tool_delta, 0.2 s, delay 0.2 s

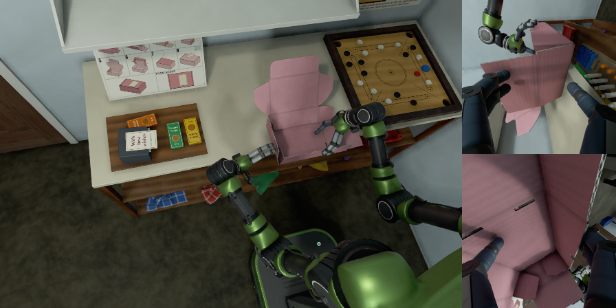R 478 1096 501, -42 82 -38, 6 -40 -92, 106, tips 0 -64 145, 12 57 147, -12 61 146. L 232 1066 433, 86 11 49, -17 98 7, 87, tips 0 53 145, 12 -51 147, -12 -52 146. Base. Camera 1900, 8 93 37, 100 -9 0

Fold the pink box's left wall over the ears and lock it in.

R505500512493500504497t500502501i500500500m500497501 L427501541511506521494t500496500i500503500m500503500 B500500500
